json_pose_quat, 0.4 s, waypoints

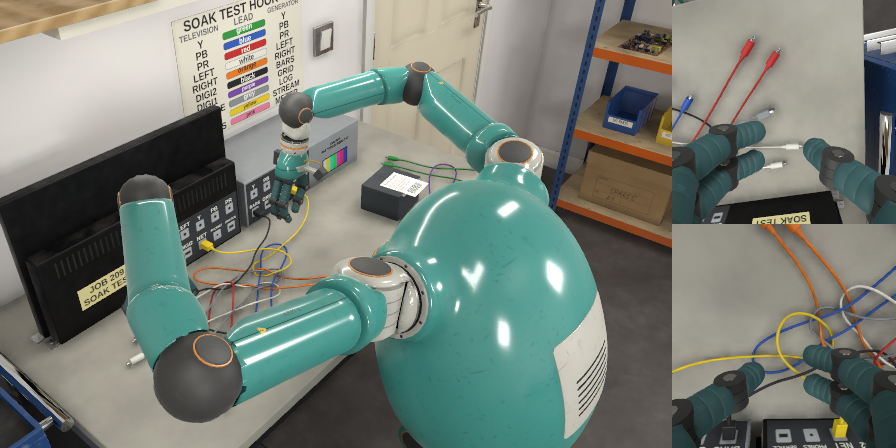R 471 -41 990, 2 11 -99, -15 98 11, 27, tips 0 -22 146, 12 21 147, -12 21 147. L 343 394 1069, 12 -4 -99, 25 97 -1, 26, tips 0 22 146, 12 -21 147, -12 -21 147. Base. Camera -352 817 1785, 51 -64 -57, -78 -63 1
{"right": {"position": [0.471, -0.041, 0.990], "rotation": [0.016, -0.076, 0.996, 0.054], "gripper": 0.027, "thumb": [0.000, -0.022, 0.146], "index": [0.012, 0.021, 0.147], "middle": [-0.012, 0.021, 0.147]}, "left": {"position": [0.343, 0.394, 1.069], "rotation": [0.061, 0.123, 0.990, -0.012], "gripper": 0.026, "thumb": [0.000, 0.022, 0.146], "index": [0.012, -0.021, 0.147], "middle": [-0.012, -0.021, 0.147]}, "base": [0.000, 0.000, 0.000]}

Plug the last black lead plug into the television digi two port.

{"right": {"index": [0.012, 0.022, 0.147], "middle": [-0.012, 0.022, 0.147]}, "left": {"middle": [-0.012, -0.022, 0.147]}, "base": [0.012, 0.060, 0.000]}
